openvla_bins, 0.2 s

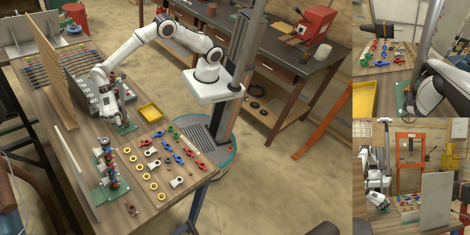R -280 27 1306, 35 64 68, 5 71 -70, 13, tips 25 43 154, 25 90 156, 9 64 89, -15 61 80, -31 60 72. Base. Camera 983, 8 -70 -71

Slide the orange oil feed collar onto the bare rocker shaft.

128 128 128 129 125 123 0 128 128 128 128 128 128 128 128 128 128 128 128 128 128 128 128 128 128
